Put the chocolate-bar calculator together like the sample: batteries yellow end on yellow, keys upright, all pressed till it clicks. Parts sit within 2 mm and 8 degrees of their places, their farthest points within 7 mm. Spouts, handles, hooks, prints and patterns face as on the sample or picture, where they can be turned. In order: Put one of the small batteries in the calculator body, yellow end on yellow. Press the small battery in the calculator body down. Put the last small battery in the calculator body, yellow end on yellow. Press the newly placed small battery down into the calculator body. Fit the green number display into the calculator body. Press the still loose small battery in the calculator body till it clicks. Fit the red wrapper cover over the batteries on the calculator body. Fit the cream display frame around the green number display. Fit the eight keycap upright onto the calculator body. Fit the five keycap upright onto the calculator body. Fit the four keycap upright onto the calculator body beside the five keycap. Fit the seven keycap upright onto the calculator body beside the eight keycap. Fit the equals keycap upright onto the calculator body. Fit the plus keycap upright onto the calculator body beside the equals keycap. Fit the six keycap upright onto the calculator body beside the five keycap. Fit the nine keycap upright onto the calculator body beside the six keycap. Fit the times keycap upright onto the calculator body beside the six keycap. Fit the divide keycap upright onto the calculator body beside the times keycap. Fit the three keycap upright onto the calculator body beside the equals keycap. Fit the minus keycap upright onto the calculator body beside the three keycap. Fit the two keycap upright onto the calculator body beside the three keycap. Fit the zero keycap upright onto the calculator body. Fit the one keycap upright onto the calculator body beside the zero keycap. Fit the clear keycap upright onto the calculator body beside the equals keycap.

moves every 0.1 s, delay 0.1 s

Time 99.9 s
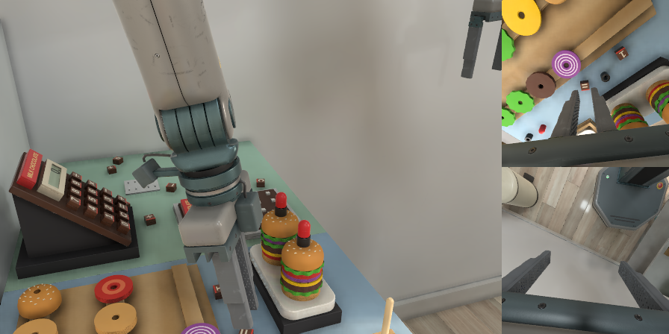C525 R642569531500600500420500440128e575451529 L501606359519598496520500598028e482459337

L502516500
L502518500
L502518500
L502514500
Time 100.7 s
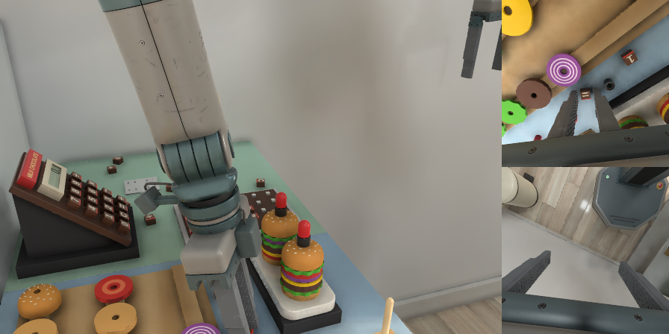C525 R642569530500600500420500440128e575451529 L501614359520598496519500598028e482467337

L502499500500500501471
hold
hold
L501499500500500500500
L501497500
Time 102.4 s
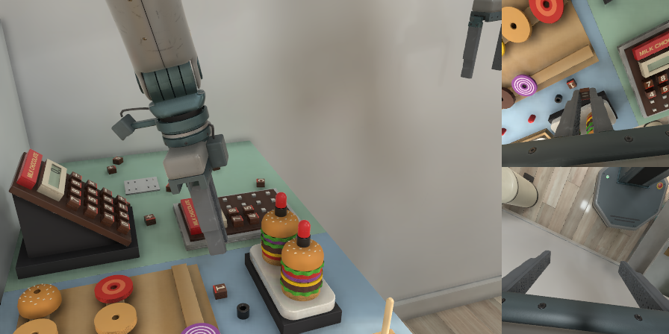C525 R642569531500600500420500440128e575451529 L489600392520598500499500600017e480466340

L518496574500489501500e493542527
L527496572500489501500e493542531
L537497568501489501500
L543498565501489501500
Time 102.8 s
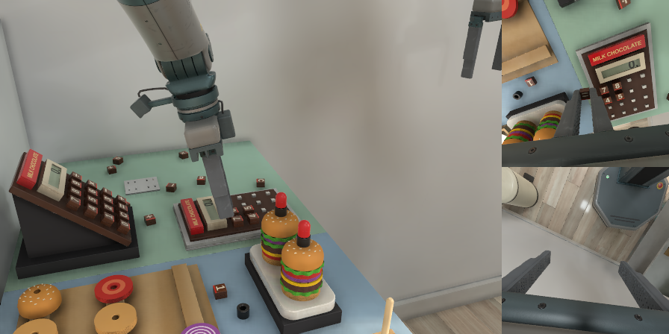C525 R642569531500600500420500440128e575451529 L492599415520598502487500599017e478479348

L547503562501488500500
L547508558500489500500
L539515548500490500500
L529521535500492500500
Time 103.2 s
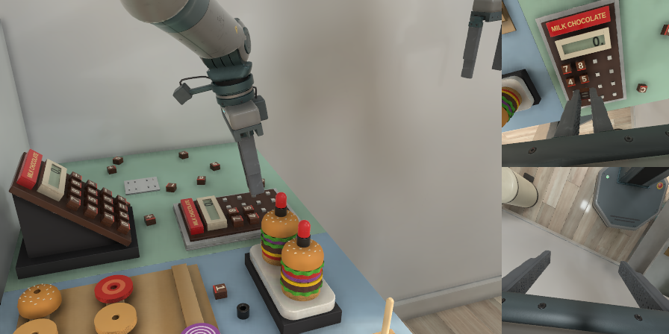C525 R642569530500600500420500440128e575451529 L505600436519598505475500597017e478494358

L518517520
L510511509
hold
hold
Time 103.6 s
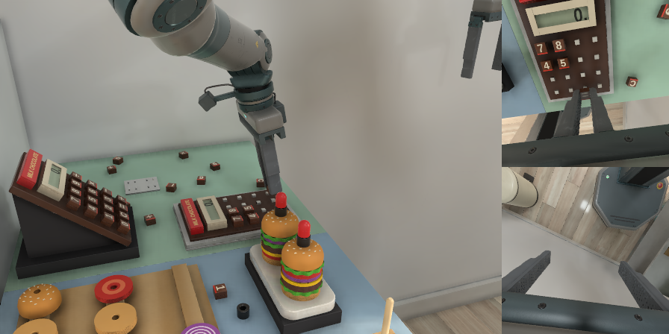C525 R642569531500600500420500440128e575451529 L512605445519598506469500595017e480504365

L501499500
hold
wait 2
L500505499
L500511499500499500500
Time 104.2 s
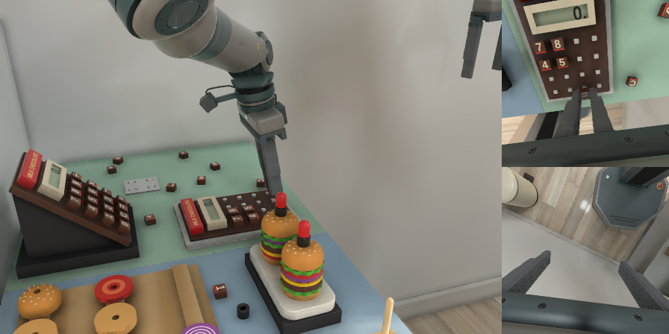C525 R642569531500600500420500440128e575451529 L512606445519598506469500595017e480505366

L501516499
L501518499
L501519500
L501518499
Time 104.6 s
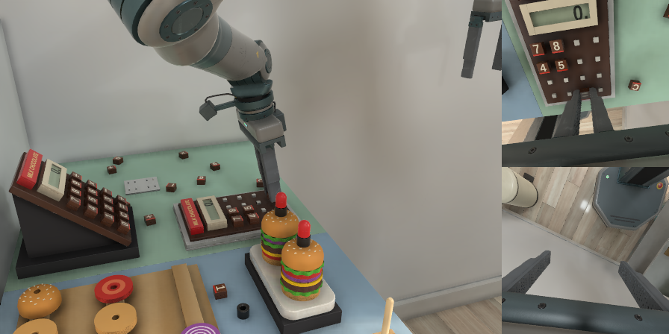C525 R642569530500600500420500440128e575451529 L512610445519598506468500595017e481507366

L501509499
L501501499
L501500499e498499502
hold
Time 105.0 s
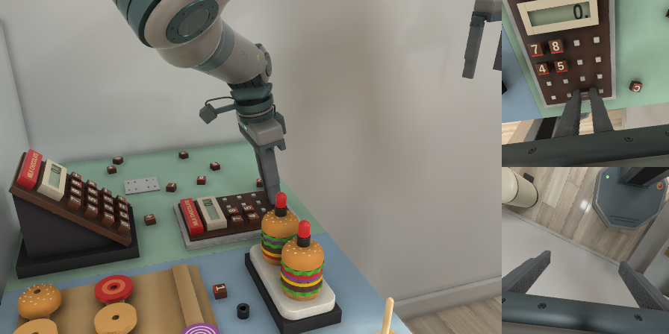C525 R643569530500600500420500440128e575451528 L512610445519598506468500595017e481507366

hold
hold
hold
hold
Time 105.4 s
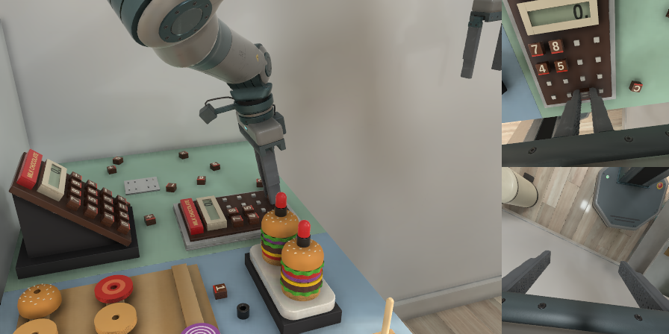C525 R642569531500600500420500440128e575451528 L512610445519598506468500595017e481507367

L501499500
hold
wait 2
L501499500500500500512
hold
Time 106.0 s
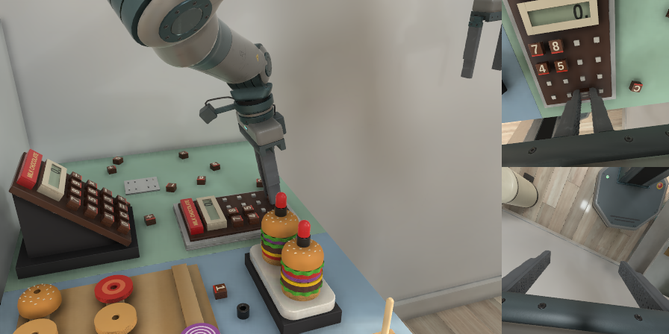C525 R642569530500600500420500440128e575451529 L512610445519598506468500595022e481507367

hold
L501492500500500501500
L500483500
L490474504500506503500
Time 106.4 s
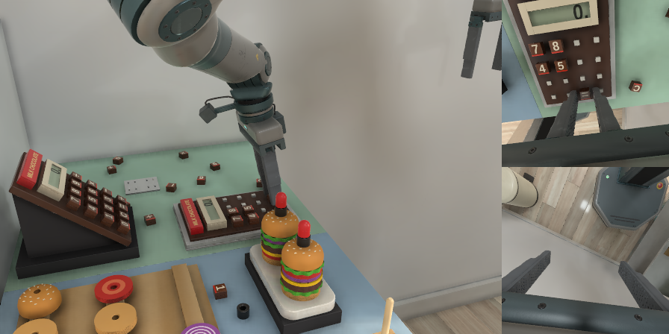C525 R642569530500600500420500440128e575451529 L512610445519598506468500595029e481507367

L475469510499513504500
L458471518499521506500
L444477524498526507500
L434484528499529508500
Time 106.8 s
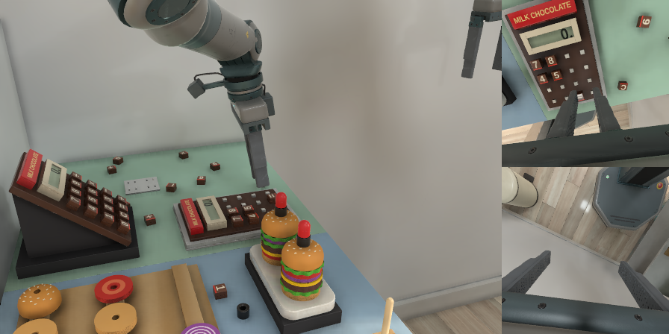C525 R642569530500600500420500440128e575451529 L503601448515599503482499598029e478502368

L429488531500529509500
L427492532501530509500
L427494532501530509500e491495533
L428496533502530509500
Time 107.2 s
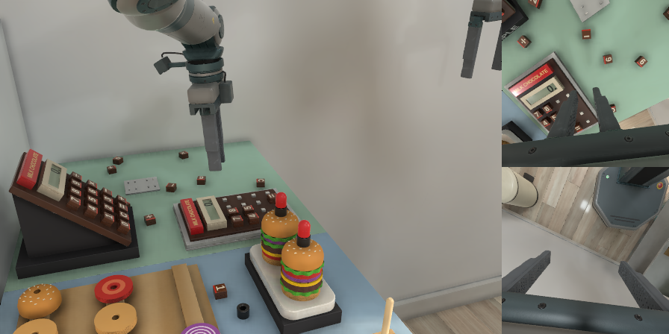C525 R642569531500600500420500440128e575451529 L480598457507600499513500599029e474500377

L427497533503530510500
L427498534504530509500
L427499533504530509500
L427501535505530508500
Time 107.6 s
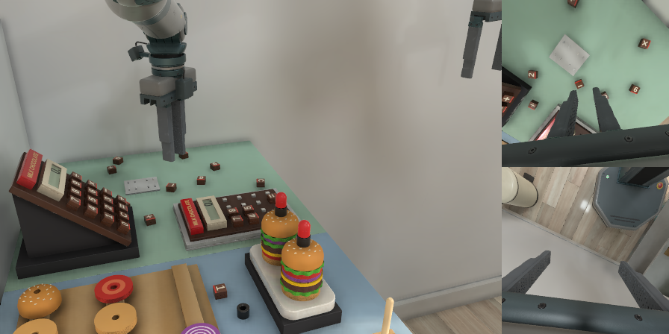C525 R642569531500600500420500440128e575451529 L457597467498600501545500590029e472499386

L428503534506530508500
L429507535506530508500
L430510535507530508500
L440515530507527507500
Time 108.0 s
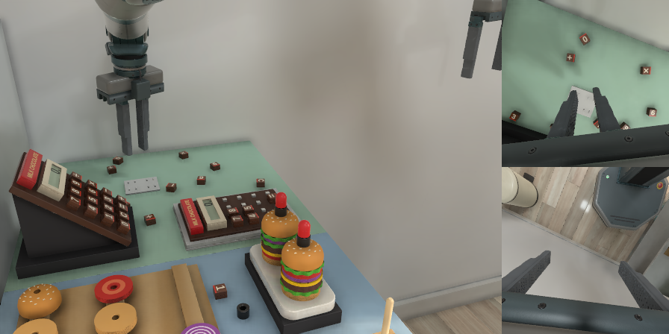C525 R642569531500600500420500440128e575451529 L434599477492599508571500570029e471500397

L454520523506522506500
L472518513504515504500
hold
hold
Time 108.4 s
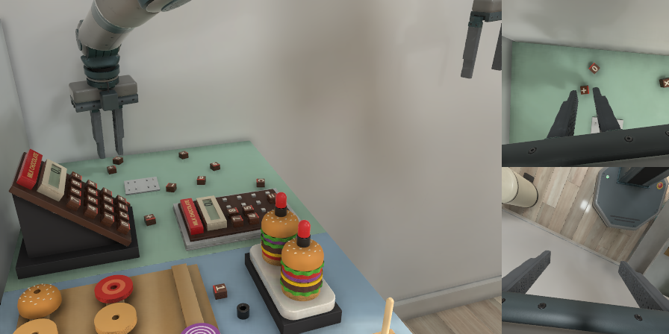C525 R642569531500600500420500440128e575451529 L419605484491598516585500552029e474504411

L500500500
hold
hold
hold
hold
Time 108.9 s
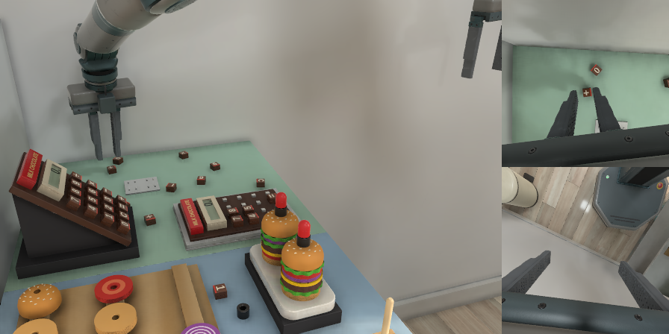C525 R642569530500600500420500440128e575451529 L418606485490598517586500551029e474504412

L502498500
L502497500
L502497500
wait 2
L502508500
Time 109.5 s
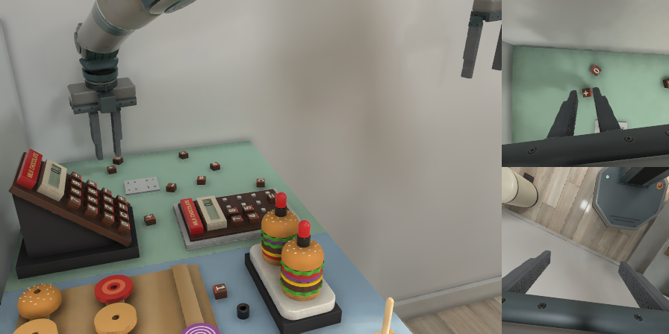C525 R642569530500600500420500440128e575451529 L418605485490598517586500551029e474504412

L503518500501500500500
L504524500
L503523500
L502516499
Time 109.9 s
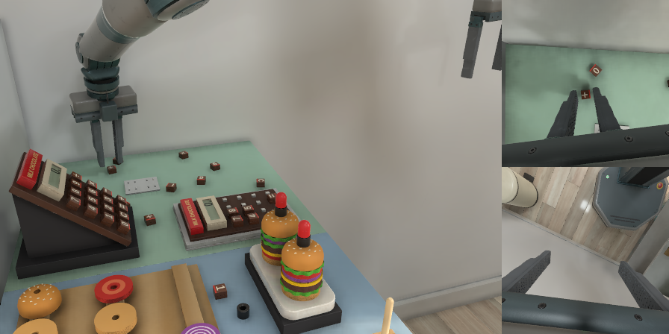C525 R642569531500600500420500440128e575451529 L419611485490598517586500551029e476507415

L502508499
L501502499500500501500
hold
hold
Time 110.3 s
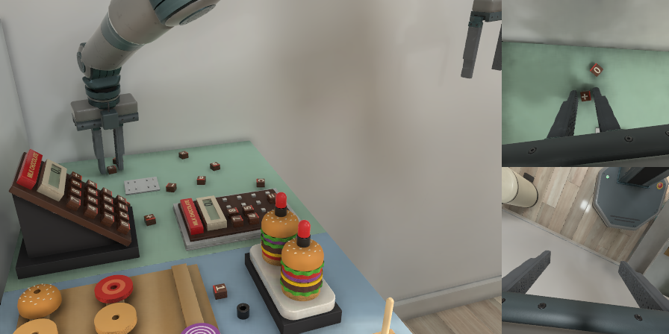C525 R642569531500600500420500440128e575451529 L418614485490598517586500551029e478509417

hold
L502498500500500500471
hold
hold
hold
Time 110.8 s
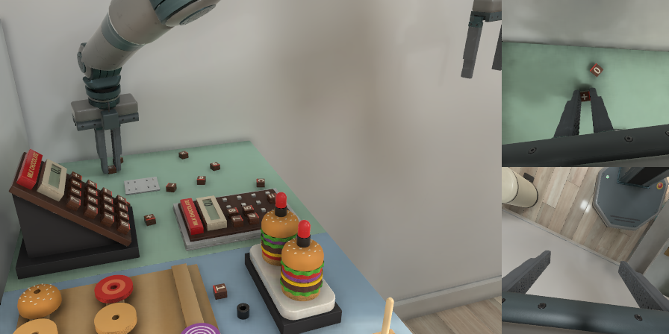C525 R642569531500600500420500440128e575451529 L418614485490598517586500551017e478509417

L502496499
L502489499
L504480498
L514470495500501500500
L527465490500502500500
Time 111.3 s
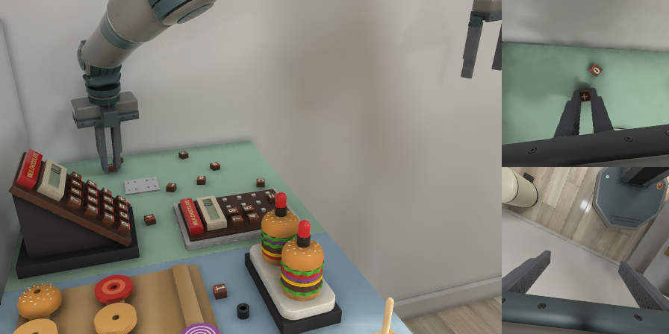C525 R642569531500600500420500440128e575451529 L419612485490598517586500551017e477508415

L545467482500504500500
L559472476500504500500
L568480472500505499500
L573485472500505499500
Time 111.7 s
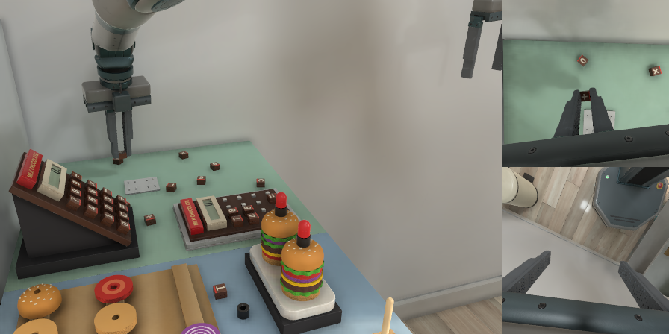C525 R642569530500600500420500440128e575451529 L429603481489598518588501548017e472502399

L574490472500505498500
L575492472500505499500
L575494471499505499500e502493467
L575496470499505499500e502494474
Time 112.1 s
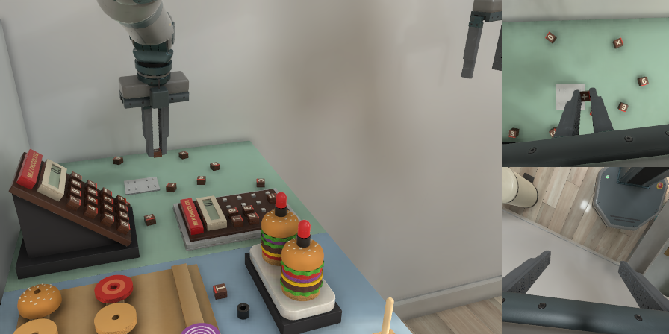C525 R642569530500600500420500440128e575451529 L451599473490598518590501544017e472498384

L575498471499504499500
L575499471500504499500
L575501471500504499500
L574502472500505499500
